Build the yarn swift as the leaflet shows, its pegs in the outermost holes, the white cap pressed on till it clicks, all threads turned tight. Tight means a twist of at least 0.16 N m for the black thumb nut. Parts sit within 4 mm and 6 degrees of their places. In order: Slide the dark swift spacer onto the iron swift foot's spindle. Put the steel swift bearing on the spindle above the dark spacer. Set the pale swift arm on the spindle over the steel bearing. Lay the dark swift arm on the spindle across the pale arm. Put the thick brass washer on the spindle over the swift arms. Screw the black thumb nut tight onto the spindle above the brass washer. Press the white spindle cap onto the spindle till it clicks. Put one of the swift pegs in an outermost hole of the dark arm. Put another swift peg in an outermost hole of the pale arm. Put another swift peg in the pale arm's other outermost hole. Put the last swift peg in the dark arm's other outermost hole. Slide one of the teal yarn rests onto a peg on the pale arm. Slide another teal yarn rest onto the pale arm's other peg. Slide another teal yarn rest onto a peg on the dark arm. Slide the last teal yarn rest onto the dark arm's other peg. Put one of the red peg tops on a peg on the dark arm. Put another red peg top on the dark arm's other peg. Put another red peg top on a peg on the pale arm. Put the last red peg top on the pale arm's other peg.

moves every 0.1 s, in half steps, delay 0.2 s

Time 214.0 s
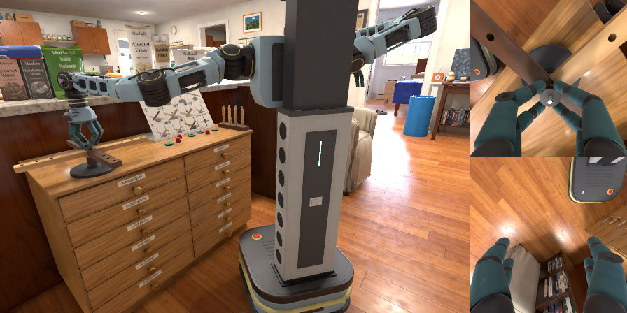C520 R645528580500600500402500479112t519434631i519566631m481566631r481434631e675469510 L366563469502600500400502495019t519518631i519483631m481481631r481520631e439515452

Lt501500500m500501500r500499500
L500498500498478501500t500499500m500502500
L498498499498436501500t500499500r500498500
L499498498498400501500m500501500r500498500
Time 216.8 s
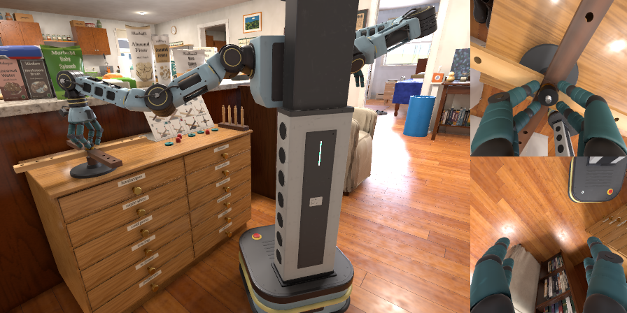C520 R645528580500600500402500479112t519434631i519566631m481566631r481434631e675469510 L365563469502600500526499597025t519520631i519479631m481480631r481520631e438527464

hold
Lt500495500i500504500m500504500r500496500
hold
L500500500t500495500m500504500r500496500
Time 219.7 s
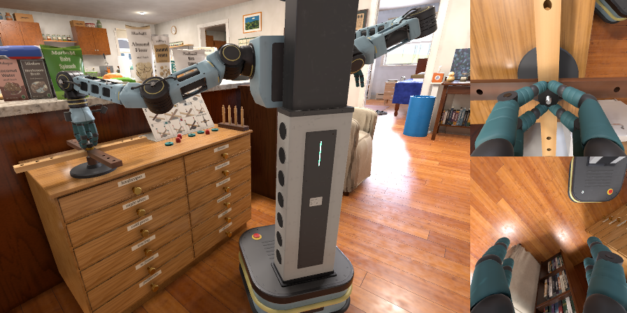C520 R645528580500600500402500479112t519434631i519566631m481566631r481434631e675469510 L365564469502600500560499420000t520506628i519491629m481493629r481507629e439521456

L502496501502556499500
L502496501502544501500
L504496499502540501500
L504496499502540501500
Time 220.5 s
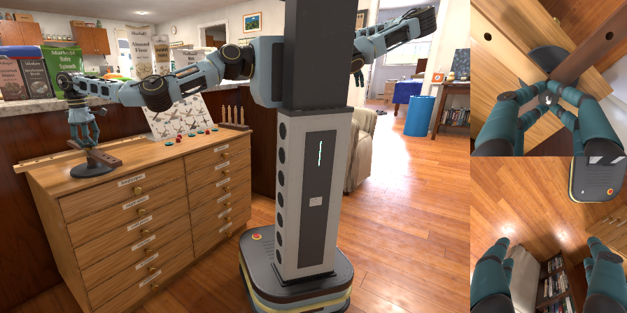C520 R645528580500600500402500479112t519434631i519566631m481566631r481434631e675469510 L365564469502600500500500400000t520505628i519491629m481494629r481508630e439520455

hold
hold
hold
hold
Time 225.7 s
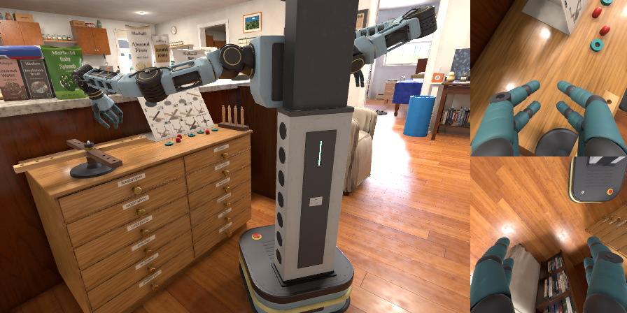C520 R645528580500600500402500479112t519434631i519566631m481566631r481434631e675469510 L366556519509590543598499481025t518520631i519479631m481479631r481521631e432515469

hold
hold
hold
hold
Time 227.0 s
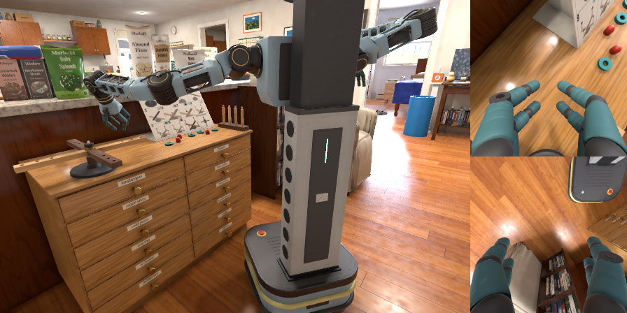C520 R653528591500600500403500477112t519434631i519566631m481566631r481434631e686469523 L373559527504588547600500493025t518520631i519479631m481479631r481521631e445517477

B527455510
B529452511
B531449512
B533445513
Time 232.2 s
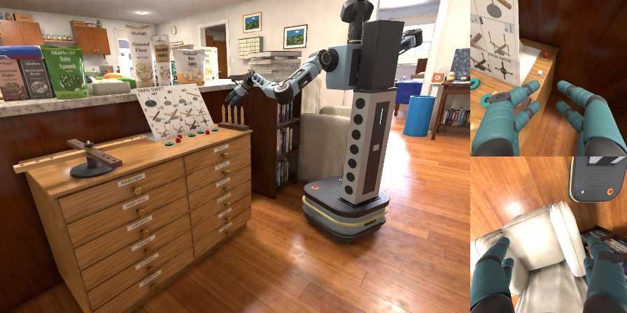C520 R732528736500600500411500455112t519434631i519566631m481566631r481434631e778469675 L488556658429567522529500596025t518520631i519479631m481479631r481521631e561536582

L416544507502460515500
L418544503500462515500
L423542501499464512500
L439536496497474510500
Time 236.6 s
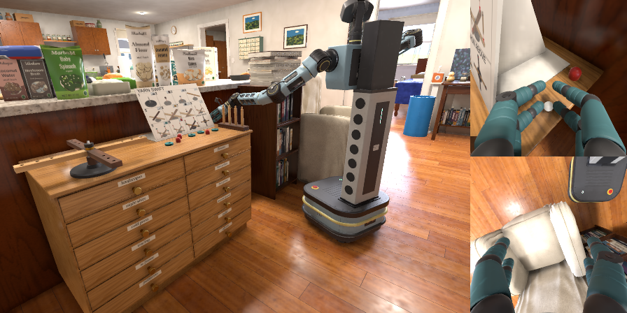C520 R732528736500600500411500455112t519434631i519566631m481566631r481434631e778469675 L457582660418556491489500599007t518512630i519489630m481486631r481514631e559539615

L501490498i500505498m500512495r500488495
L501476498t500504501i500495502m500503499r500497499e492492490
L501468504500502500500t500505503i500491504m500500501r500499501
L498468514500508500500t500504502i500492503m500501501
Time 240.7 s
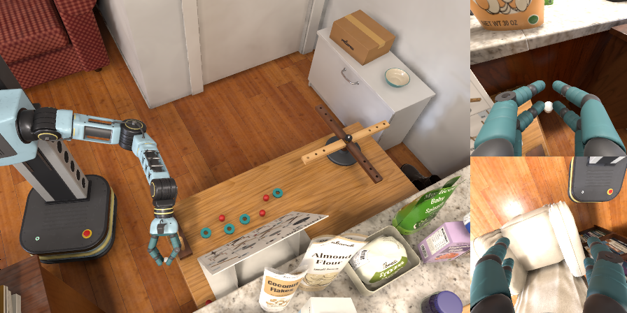C557 R195792367500600500599500512112t519434631i519566631m481566631r481434631e174732440 L456794345504556417400500495010t518513631i519487631m481486631r481514632e419782456

B500537516
Lm500509497 B500542519
Lr500490496 B500547521
B500552523
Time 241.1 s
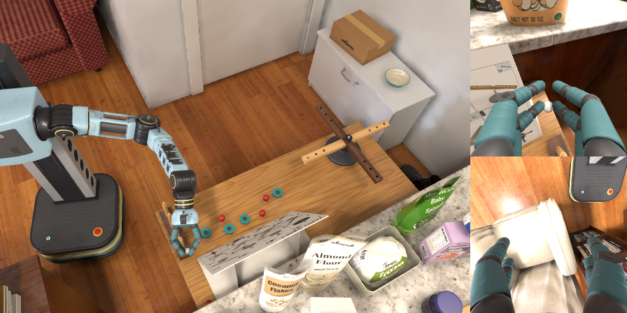C557 R214791365500600500599500516112t519434631i519566631m481566631r481434631e191732437 L476795355507556418400500491010t518513631i519487631m481486631r481514631e435782464

B499557524
B499560526
B499563528
Lm500510497r500489496 B499565529
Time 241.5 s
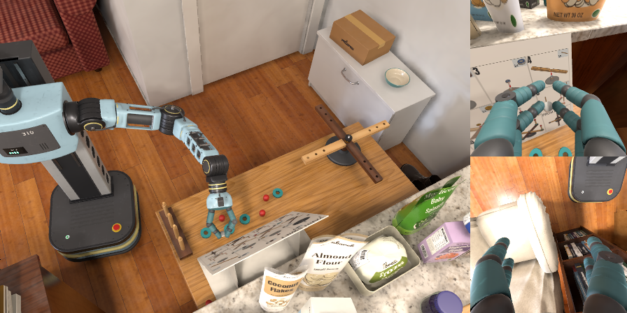C557 R244791363500600500597500523112t519434631i519566631m481566631r481434631e217732433 L507795371513556418401500484010t518513631i519487631m481486631r481514631e458782478

B499567529
B499569530
B499570531
B499569531
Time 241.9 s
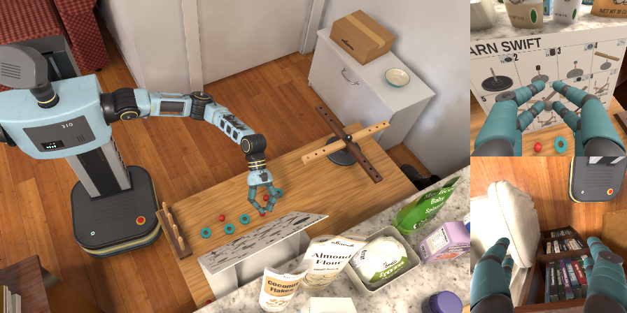C557 R282791363500600500595500532112t519434631i519566631m481566631r481434631e249732430 L542795395520556420403500475010t518513631i519487631m481486631r481513631e485782497

B499568530
Lm500511496 B499567529
B499565529
B499563528
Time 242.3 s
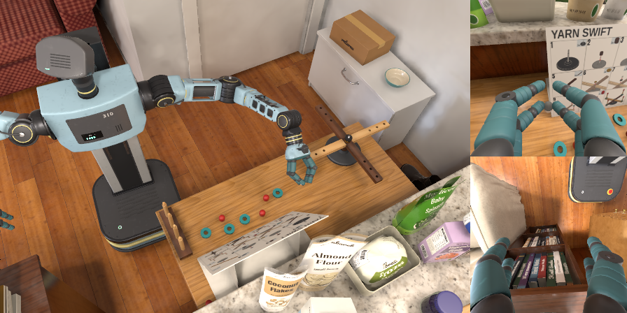C557 R321791368500600500592500540112t519434631i519566631m481566631r481434631e282732431 L578795423528556422406500466010t518513631i519487631m481486632r481513631e510782520

B499560526
B499556524
B500551523
B500546521
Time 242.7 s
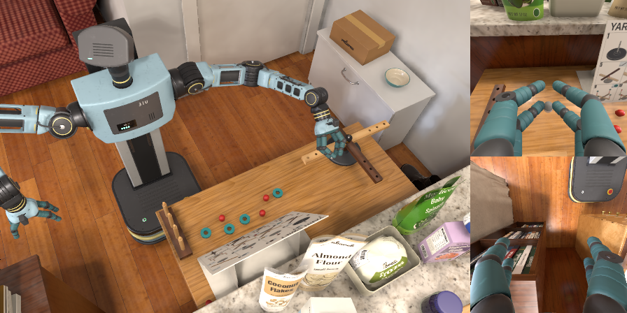C557 R356791375500600500588500548112t519434631i519566631m481566631r481434631e310732434 L607795451534556425409499459010t518513631i519487631m481486632r481513631e531782541

B500542518
Lm500512495 B500537516
B500530513
Lr500488495 B500524511
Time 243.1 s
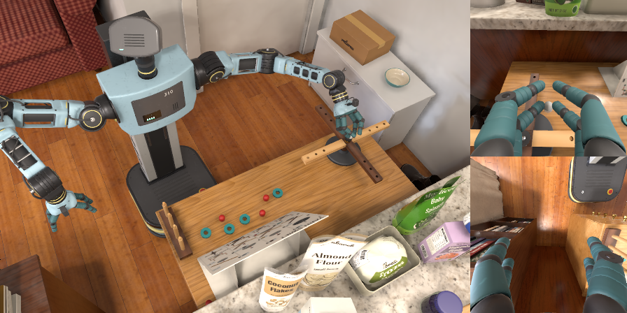C557 R380791381500600500585500553112t519434631i519566631m481566631r481434631e330732438 L626795473539556427412500453010t518513631i519487631m481486632r481513631e544782557

B500518508
L496496498 B500511505
hold
hold
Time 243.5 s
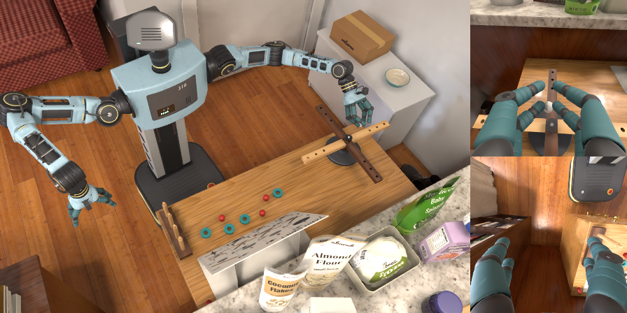C557 R392791385500600500583500556112t519434631i519566631m481566631r481434631e339732440 L635795484541556428413499450010t518513631i519487631m481487631r481514631e550782564

hold
hold
hold
hold
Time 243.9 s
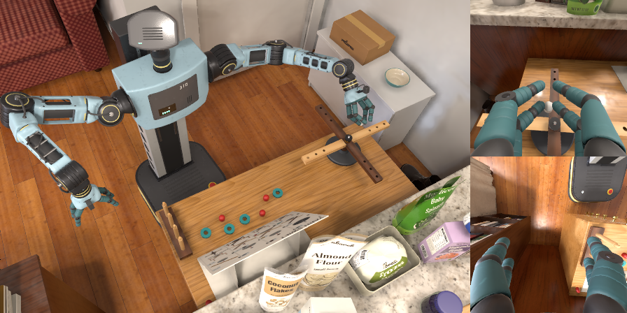C557 R392791385500600500583500556112t519434631i519566631m481566631r481434631e339732440 L635795485541556428413500450010t518513631i519487631m481487631r481514631e550782564

Lm500512495
hold
Lr500487494
L495504494500508500500
L493512489500516500500
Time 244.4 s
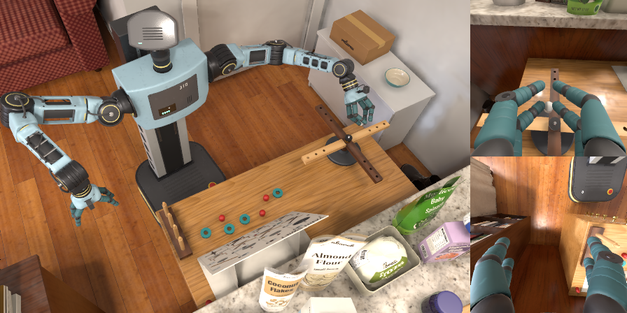C557 R392791385500600500583500556112t519434631i519566631m481566631r481434631e339732440 L635795485541556428413500450010t518513631i519487631m481487631r481514631e550782564

L488526481500526500500
L485538477500534500500
L482548484500540500500
L481552496500542500500
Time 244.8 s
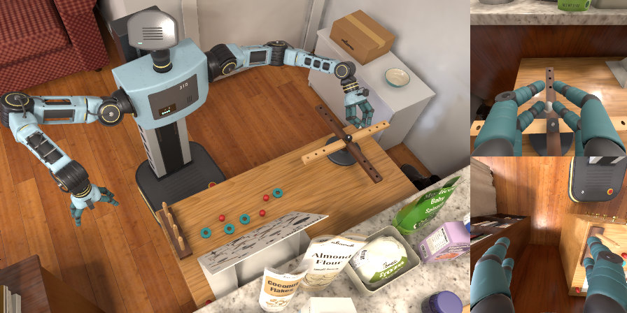C557 R392791385500600500583500556112t519434631i519566631m481566631r481434631e339732440 L633799481530556423407500463010t518513631i519487631m481487631r481513631e552782562

L481550508498538498500m500513495r500487495
L484542516498532498500
L487526513500520500500
L493512509
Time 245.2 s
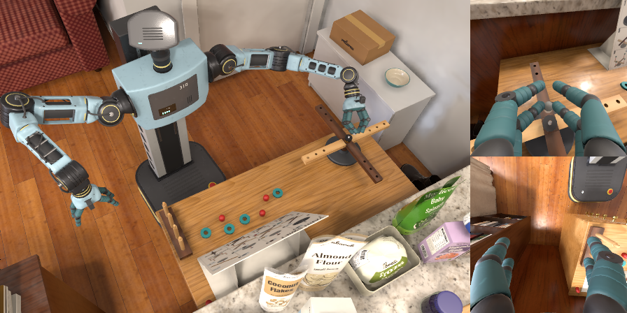C557 R393791385500600500583500556112t519434631i519566631m481566631r481434631e339732440 L630808482511556418401500486010t518513631i519487631m481487631r481514631e553785556

L496502502r500486495
hold
L498498500500500500500
hold
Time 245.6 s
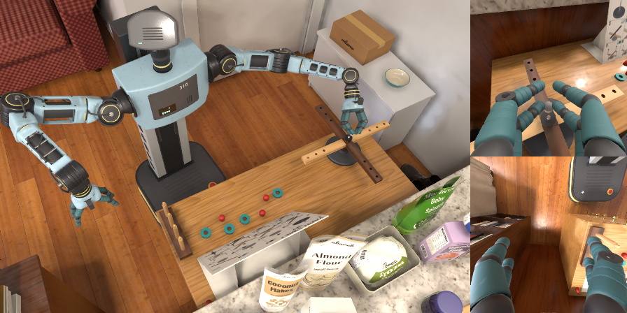C557 R392791385500600500583500556112t519434631i519566631m481566631r481434631e339732440 L630810483508556418400500490010t518513631i519487631m481487631r481513631e554785555

Lr500486494
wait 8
L497510508
L496524517
L496526517r500485493
L497522510m500514494
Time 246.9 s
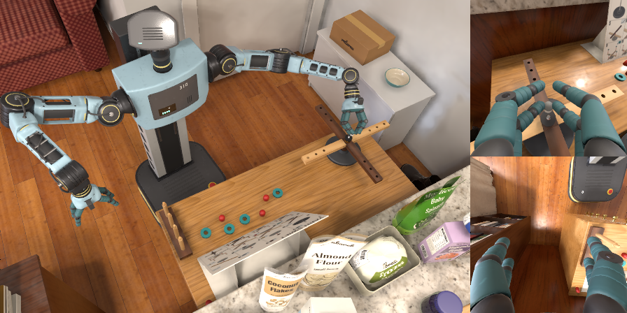C557 R392791385500600500583500556112t519434631i519566631m481566631r481434631e339732440 L629811483508556418400500490010t518513631i519487631m481487631r481513631e553786556

L498516504
L498514502
L498512500
L498510500
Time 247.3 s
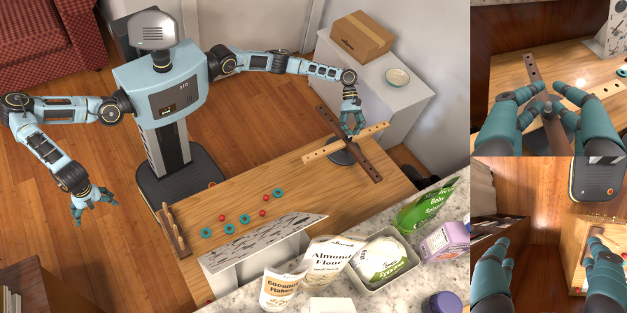C557 R393791385500600500583500556112t519434631i519566631m481566631r481434631e339732440 L629815485508556417400500490010t518513631i519487631m481487631r481513631e553787556

L498506500
hold
hold
hold
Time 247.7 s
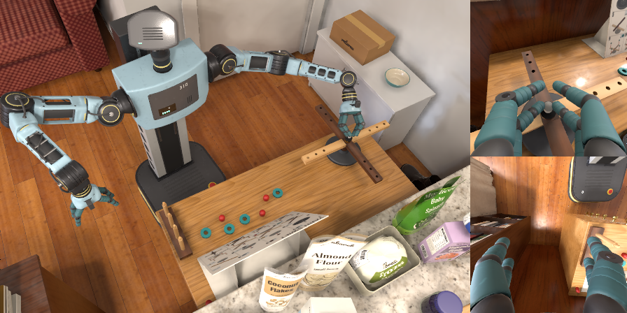C557 R393791385500600500583500556112t519434631i519566631m481566631r481434631e339732440 L629817485508556417400500490010t518513631i519487631m481487631r481513631e552788555

Lt500505500i500494500m500508495r500492494
Lm500507495
Lm500506495r500493495
Lm500506496r500494496
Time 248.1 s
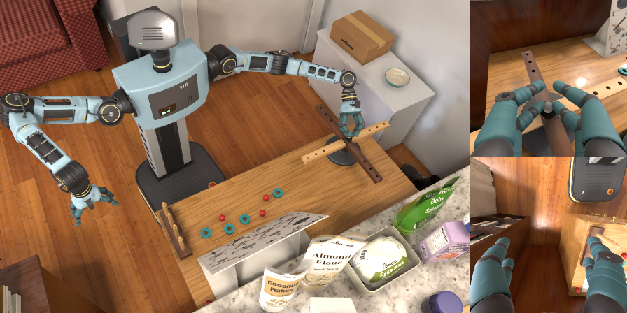C557 R393791385500600500583500556112t519434631i519566631m481566631r481434631e339732440 L629817485508556417400500490015t518516631i519485631m481486630r481514630e552788555

L498494502m500505498r500495498
L500484502m500504498r500496498
L500480502m500503499r500497499
Lm500503500r500497500
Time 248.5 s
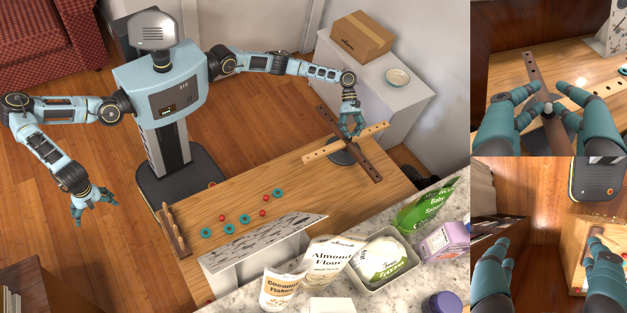C557 R393791385500600500583500556112t519434631i519566631m481566631r481434631e339732440 L629817485508556417400500490021t518518631i519481631m481486629r481514629e553787555

Lm500502500r500498500
Lm500501500r500499500
Lm500501500r500499500
Lm500500501r500500501
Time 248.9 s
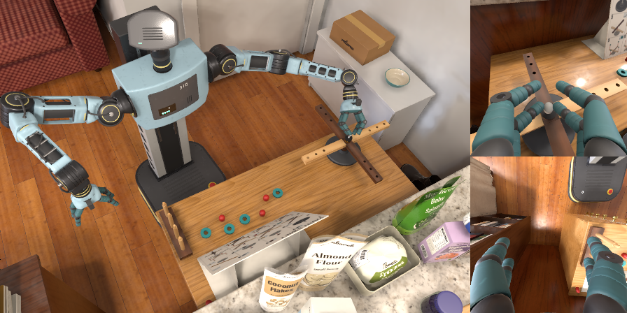C557 R393791385500600500583500556112t519434631i519566631m481566631r481434631e339732440 L629815485508556418400500490021t518518631i519481631m481485630r481515630e553787556

Lm500499501r500501501
Lm500499501
Lm500498500r500502500
Lm500498500
Lm500498500r500502500
hold
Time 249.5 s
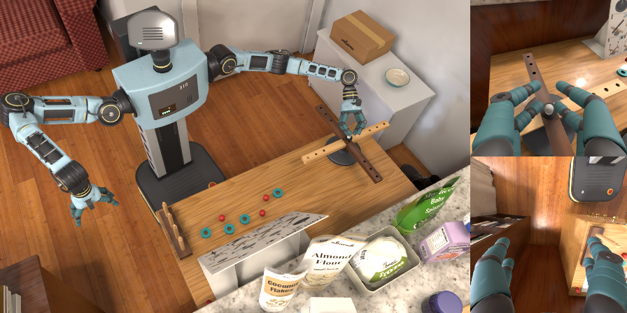C557 R393791385500600500583500556112t519434631i519566631m481566631r481434631e339732440 L629815485508556417400500490021t518518631i519481631m481483631r481517630e553787556

Lt500495500i500504500m500504500r500497500
hold
Lt500495500i500504500
Lt500495500i500504500m500504500r500497500
Lt500495500i500504500m500504500r500497500
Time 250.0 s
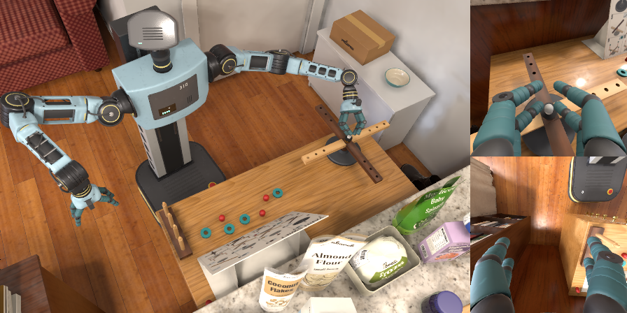C557 R393791385500600500583500556112t519434631i519566631m481566631r481434631e339732440 L629815485508556417400500490012t518513631i519485631m481486631r481515630e553787556

L498498502500500498500t500495500i500504500m500504500r500497500
Lt500495500i500504500m500504500r500497500
Lt500495500i500504500m500504500r500497500
L498498500i500504500m500504500r500497500
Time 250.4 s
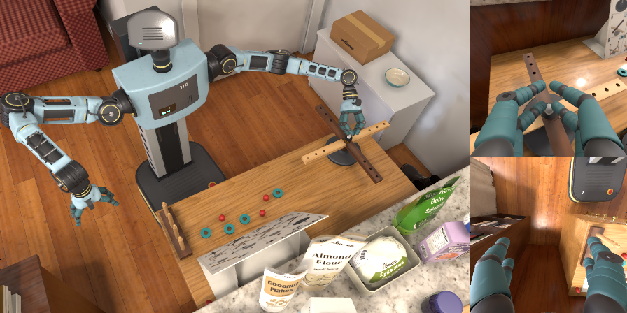C557 R393791385500600500583500556112t519434631i519566631m481566631r481434631e339732440 L629815485508556417400500490002t518507631i519489631m481490631r481512630e553787556

Li500505500m500504500r500502500
Li500505500r500503501
L500500498t500496499i500505498m500503499r500496499
L500504498t500495498i500505497m500503498
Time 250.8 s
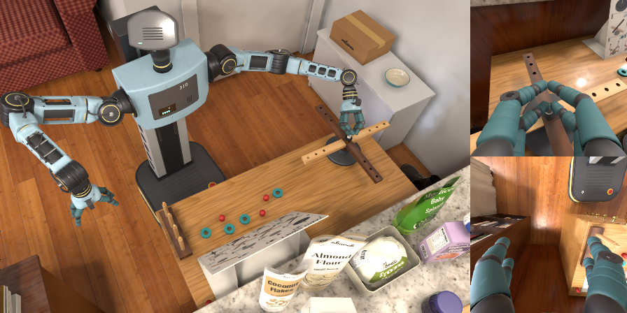C557 R393791385500600500583500556112t519434631i519566631m481566631r481434631e339732440 L629815485508556417400500490000t518505632i519492632m481494631r481511631e553787556

L500506498i500505497r500494498
L500508500t500496498m500503499r500496499
L500508502
L498508502m500503499
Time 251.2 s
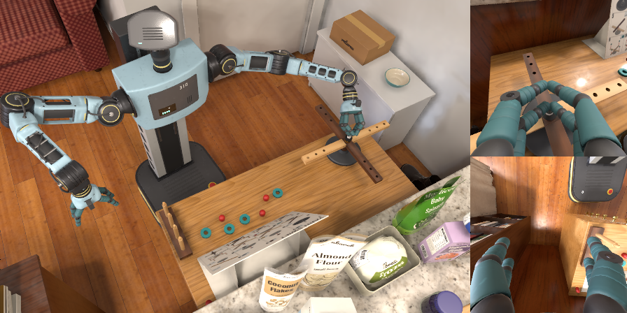C557 R393791385500600500583500556112t519434631i519566631m481566631r481434631e339732440 L630816485508556417400500490000t518504631i519492631m481495630r481509630e553787555

L498512502t500497499
L498514502
L500516502i500505498
L500518500t500497498
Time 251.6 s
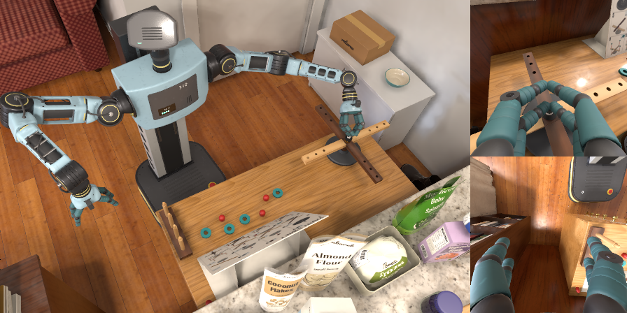C557 R392791385500600500583500556112t519434631i519566631m481566631r481434631e339732440 L630817485508556417400501490000t518504631i519492631m481495630r481508630e553788555

L500520500
L500524500
L500528500
L504504502500500500500i500504498
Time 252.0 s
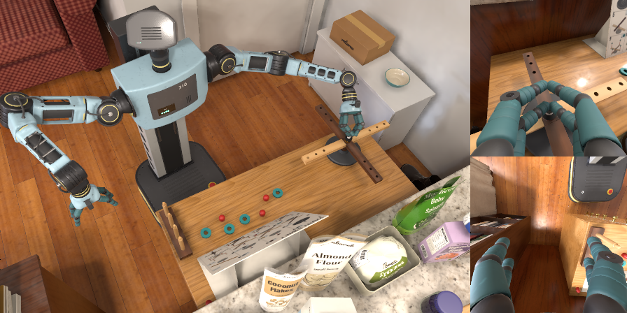C557 R392791385500600500583500556112t519434631i519566631m481566631r481434631e339732440 L629817485509555417400501490000t518504631i519492631m481495630r481508630e553788554

L502504502500500502500
hold
hold
Lt500498499
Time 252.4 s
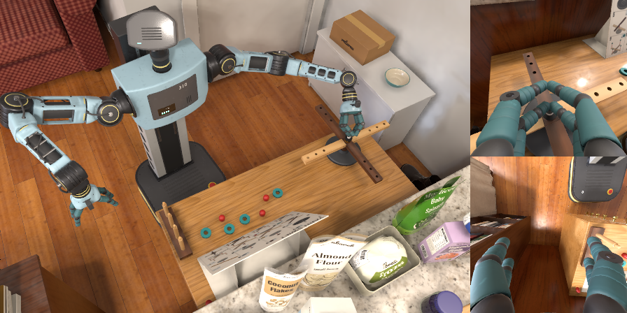C557 R392791385500600500583500556112t519434631i519566631m481566631r481434631e339732440 L630817485509555417400501490000t518504631i519491631m481495630r481509630e553788555

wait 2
L498504500
L498500500
L498496502
L500492502
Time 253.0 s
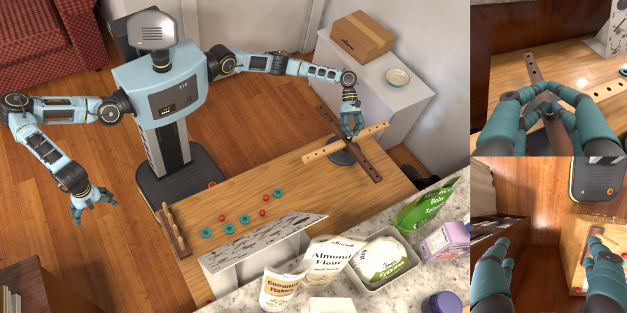C557 R392791385500600500583500556112t519434631i519566631m481566631r481434631e339732440 L630816485509555417400501490000t518504631i519492631m481495630r481509630e553788555

Lt500499499
L498494500
Li500503498
Li500503498
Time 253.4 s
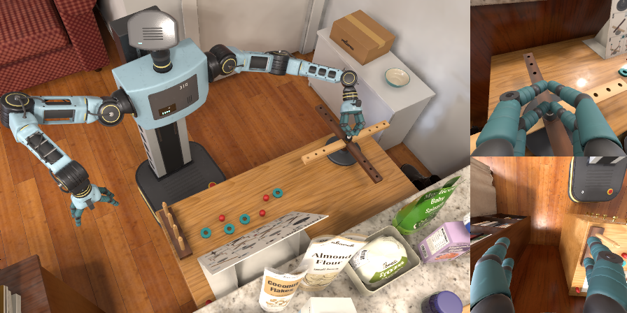C557 R393791385500600500583500556112t519434631i519566631m481566631r481434631e339732440 L630816485508555417400500490000t518505631i519492631m481495630r481508630e553787555

hold
Lt500498499
L498486502t500500499i500501499m500501499r500498499
L498466502t500508501i500494501m500493501r500505500
L491458495502502500500t500516501i500487501m500486501r500511501
L478462484502504500500t500516501i500486501m500485501r500512501
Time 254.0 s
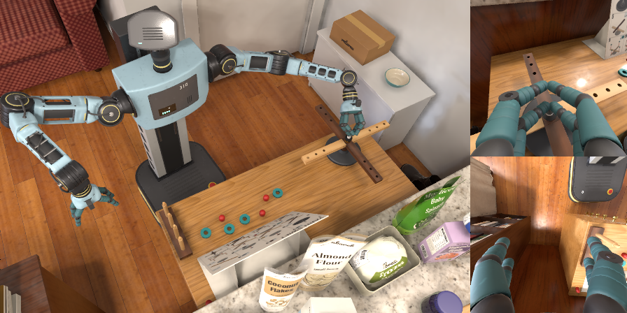C557 R393791385500600500583500556112t519434631i519566631m481566631r481434631e339732440 L630814485508555417400501490000t518506630i519491630m481495630r481509630e553787556

L459470470502510502500
L439472458502514502500t500504500i500496500
L420470446504520502500
L405470438504522500500e492496517
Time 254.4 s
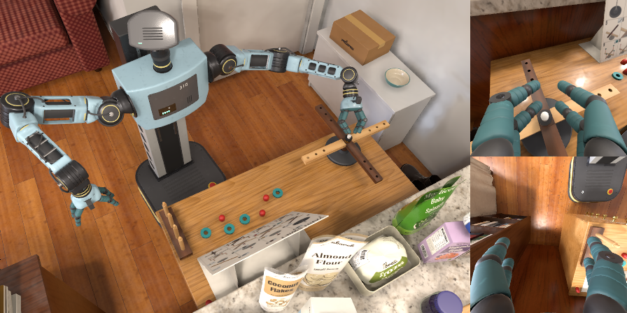C557 R393791385500600500583500556112t519434631i519566631m481566631r481434631e339732440 L625808481505557418400500494028t518522631i519478631m481480631r481520631e552785558

L392474433504526500500t500499500
L386478432504526502500i500501500
L384484434504528502500
L382486436504528502500
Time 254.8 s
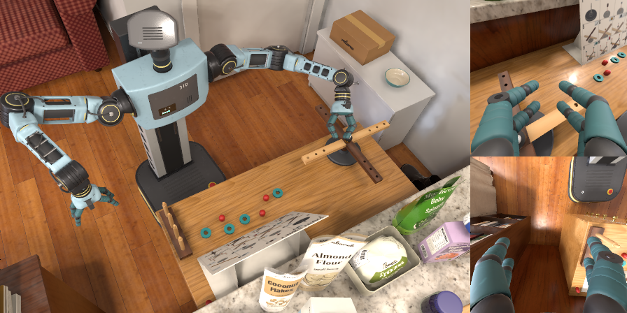C557 R392791385500600500583500556112t519434631i519566631m481566631r481434631e339732440 L608803470495559420400501507028t518522631i519478631m481479631r481521631e551785561

L381490439504528500500e504494500
L379494439504526500500
L379498441504526500500
L379500443504528500500
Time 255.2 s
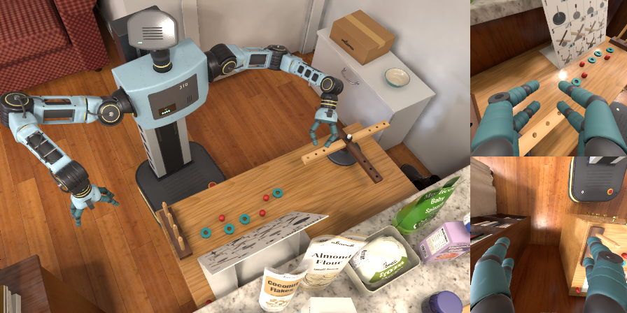C557 R393791385500600500583500556112t519434631i519566631m481566631r481434631e339732440 L586801459482562424403501523027t518522631i519479631m481479631r481521631e551784560

L377502445504528500500
L378504447504528500500
L376508449504526500500
L376510451504526500500
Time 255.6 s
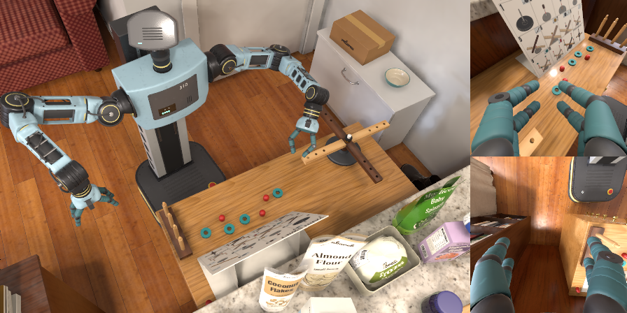C557 R392791385500600500583500556112t519434631i519566631m481566631r481434631e339732440 L564802449471565430408500539027t518522631i519479631m481479631r481521631e554784556

L374512451504526498500
L374514453504526498500
L374516455504528498500
L375518457504526498500
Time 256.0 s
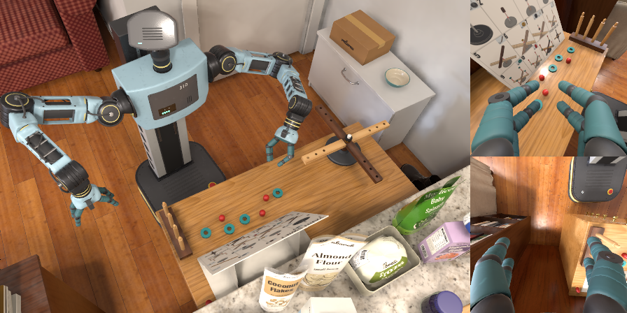C557 R392791385500600500583500556112t519434631i519566631m481566631r481434631e339732440 L541804440461568438415500553027t518522631i519479631m481479631r481521631e555790546

L373520460504526498500
L371522460504524498500
L371522462502518498500
L371524464500510500500
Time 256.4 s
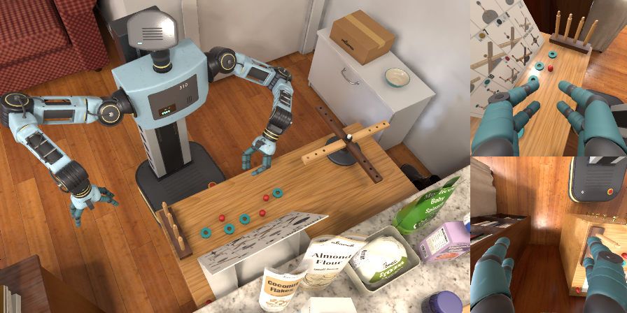C557 R392791385500600500583500556112t519434631i519566631m481566631r481434631e339732440 L518808433453571447424500565027t518522631i519479631m481479631r481521631e553797531

L372526466
L372526468
L372528470
L374530470
